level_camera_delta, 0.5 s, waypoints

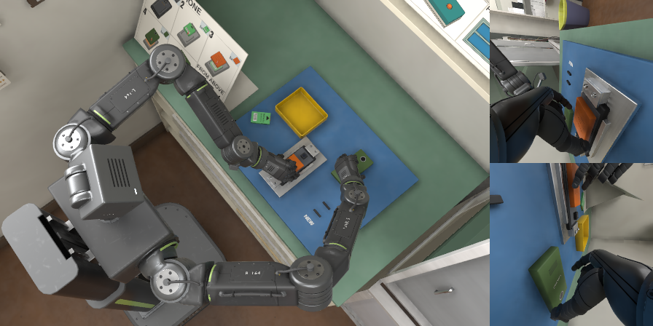R 296 1395 437, 55 72 43, -60 -1 80, 48, tips 13 -2 104, 13 80 105, 5 36 62, -9 34 55, -18 33 49. L 106 1390 439, 55 71 44, -62 0 78, 40, tips 13 -3 105, 13 -76 105, 5 -37 62, -8 -34 56, -18 -33 50. Base. Camera 1448, -2 95 31, 100 2 0

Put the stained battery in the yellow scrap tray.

R487471494491528529499t500500500i500499500m500500500r500500500l501500499 L500512501500500500489t500494500i500508500m500500500r500500500l500500500 B500500500
